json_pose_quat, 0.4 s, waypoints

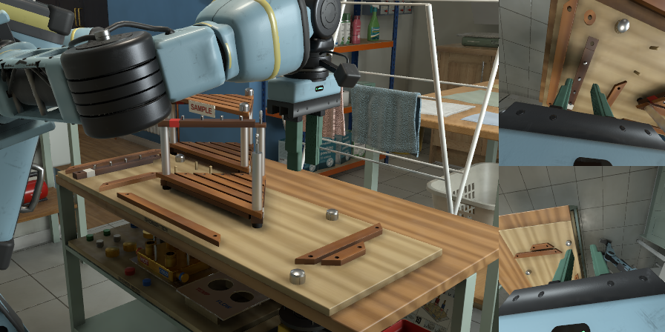R 440 -456 269, 0 0 -100, -91 -41 0, 31. L 381 452 131, -1 0 -100, 41 -91 0, 35. Base. Camera 41 -1185 510, 38 88 -29, 92 -40 0
{"right": {"position": [0.440, -0.456, 0.269], "rotation": [0.001, -0.839, 0.544, 0.001], "gripper": 0.031}, "left": {"position": [0.381, 0.452, 0.131], "rotation": [0.001, -0.978, -0.207, 0.004], "gripper": 0.035}, "base": [0.000, 0.000, 0.000]}

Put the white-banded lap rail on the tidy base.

{"left": {"position": [0.380, 0.450, 0.031], "rotation": [-0.001, -0.988, -0.157, 0.002]}}
